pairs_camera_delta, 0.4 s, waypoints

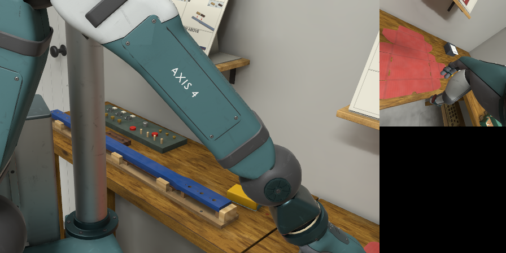R 199 244 658, -5 92 40, 100 1 10, 64, tips 15 7 125, 21 87 126, 4 87 126. Base. Camera 1547, 5 -92 -39

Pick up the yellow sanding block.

position x=+0 y=+0 z=-1 grip=-1 thumb thumb_x=+0 thumb_y=+0 thumb_z=+0 index index_x=+0 index_y=+0 index_z=+0 middle middle_x=+0 middle_y=+0 middle_z=+0 | base forward=-106 left=+9 turn_left=-10.1
